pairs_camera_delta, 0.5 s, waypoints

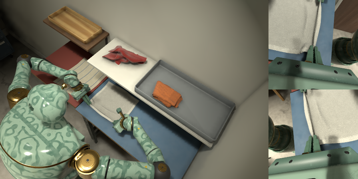R -120 207 1227, -54 11 84, 61 -63 48, 4. L -299 88 1292, 42 77 48, -62 62 -47, 3. Base. Camera 1960, 5 -54 -84

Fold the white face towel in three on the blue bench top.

R: position x=+42 y=-60 z=-4 rotation rx=-15.0 ry=-7.3 rz=+3.0 grip=-4 | L: position x=+45 y=-64 z=-1 rotation rx=-10.3 ry=-11.8 rz=+7.3 grip=-3 | base forward=+0 left=+0 turn_left=+0.0
